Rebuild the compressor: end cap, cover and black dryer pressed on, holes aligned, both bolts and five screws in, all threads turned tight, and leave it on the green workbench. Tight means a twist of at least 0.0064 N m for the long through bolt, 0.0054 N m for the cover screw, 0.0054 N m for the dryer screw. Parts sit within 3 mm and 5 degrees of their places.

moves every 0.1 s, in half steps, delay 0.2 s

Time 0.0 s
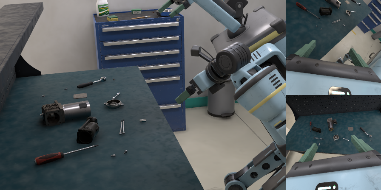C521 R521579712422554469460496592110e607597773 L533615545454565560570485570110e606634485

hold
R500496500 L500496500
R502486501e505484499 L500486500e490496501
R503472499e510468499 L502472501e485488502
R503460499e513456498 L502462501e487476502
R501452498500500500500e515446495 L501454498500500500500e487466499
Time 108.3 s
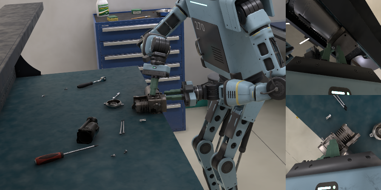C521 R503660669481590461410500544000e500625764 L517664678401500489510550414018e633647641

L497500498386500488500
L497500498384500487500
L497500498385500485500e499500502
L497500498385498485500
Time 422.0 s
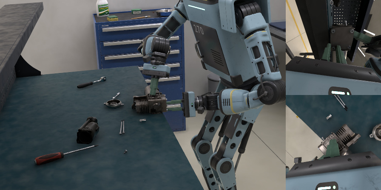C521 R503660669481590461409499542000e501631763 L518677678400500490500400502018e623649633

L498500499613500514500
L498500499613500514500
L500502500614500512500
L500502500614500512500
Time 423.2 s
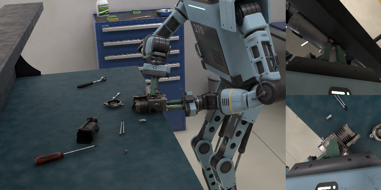C521 R503660669481590461409499542000e501631763 L518677678400500490509546412018e621649632

L498502499402500488500e498500499
L500500500387500486500
L498500499387500486500
L498500499387500486500
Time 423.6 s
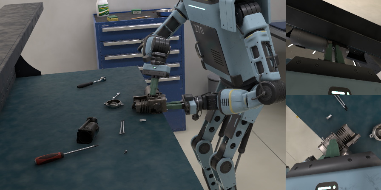C521 R503660669481590461409499542000e501631763 L517677679400500490510490401009e621649632

L500500500387500486500
L500500500386500488500
L500500500386500488500e499500497
L500500500385500485500
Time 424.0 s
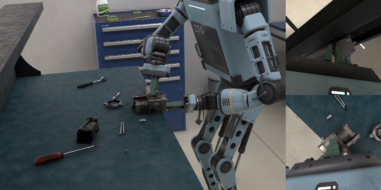C521 R503660669481590461409499542000e501631763 L517677679400500490506417444009e622649633

L500500500385500485500
L500500500387500486500
R501522503 L500500500387500486500
L500500500387500486500
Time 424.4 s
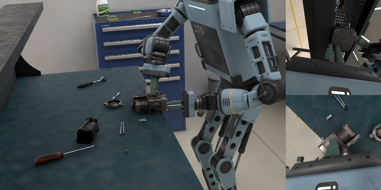C521 R503660669481590461409499542000e501631763 L517677679401500490498401516009e623649633

L500500500386502488500e501500498
L500500500384502487500
L500500500385500485500
L500500500387500486500
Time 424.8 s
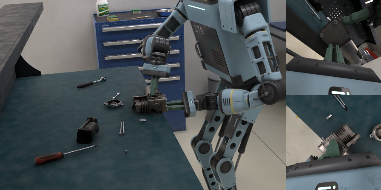C521 R503660669481590461409499542000e501631763 L517677679400500491492449586009e624649634

L500500500386500488500e500498500
L500500500386500488500
L500500500387500486500
L500500500387500486500
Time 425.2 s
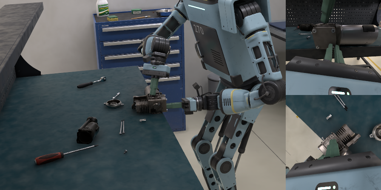C521 R503660669481590461409499542000e501631763 L517677679401500490491543590009e625649635

R501524503 L500500500402500488510
L500500500480502498509
L501500498568502508500
L499502497607500512500e491498488
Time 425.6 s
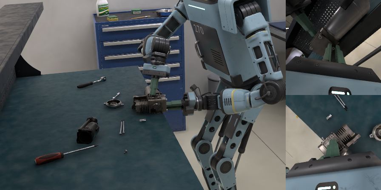C521 R503660669481590461409499542000e501631763 L517677679401500490495587548018e626650637

L498502499614500512500
L498502499616500513500
L498500499615500515500
R501522503 L498500499613500514500
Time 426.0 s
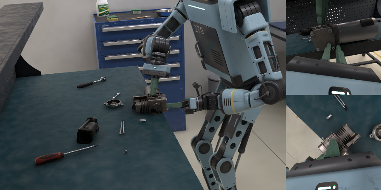C521 R503660669481590461409499542000e501631763 L518677679400500491491517598018e625649634

L499502497614500512500
L499502497614500512500e492498493
L500500500613500514500
L498500499613500514500
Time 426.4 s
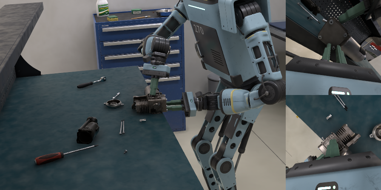C521 R503660669481590461409499542000e501631763 L518677679400500491493435576018e624649633

L498502499616500513500
L498502499616500513500e494500494
L500500500614500512500
L498500499613500514500
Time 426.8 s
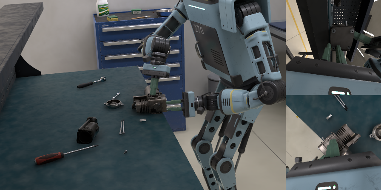C521 R503660669481590461409499542000e501631763 L517677678400500490499401510018e623649633

L498500499613500514500
L500500500614500512500e494498494
L500502500616500513500
L498502499615500515500
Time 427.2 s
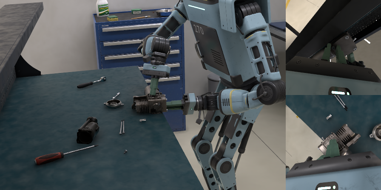C521 R503660669481590461409499542000e501631763 L517677679400500490507428431018e622649633

L498500499613500514500
L498500499614500512500
L500502500607500512500e494498494
L500502500565500508500
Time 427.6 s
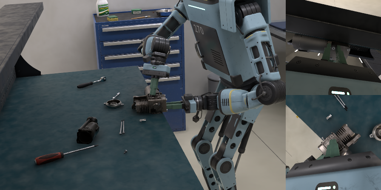C521 R503660669481590461409499542000e501631763 L517677679401500490510507401018e621649632

L499500497521500503500
L499500497504500500500
R501524503
hold
